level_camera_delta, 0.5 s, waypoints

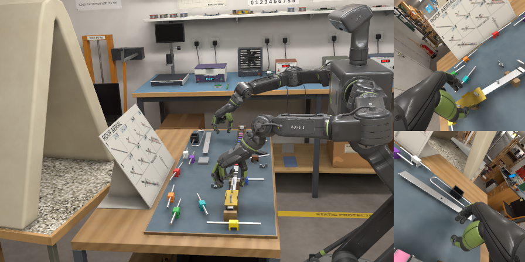R 93 632 1914, 0 100 -1, -99 0 14, 35, tips 15 22 125, 23 72 126, 6 72 125, -10 40 66, -22 39 60. L 78 569 1194, 0 100 3, 99 1 -14, 48, tips 15 -15 125, 23 -79 126, 6 -78 125, -10 -40 66, -21 -39 59. Base. Camera 683, -2 31 95, 100 5 0

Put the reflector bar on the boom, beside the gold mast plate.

R500501503500500500501t500500500i500500500m500500500r500500500l500500499 L500499503500500500499t500501500i500499500r500500500l500500500 B500424500
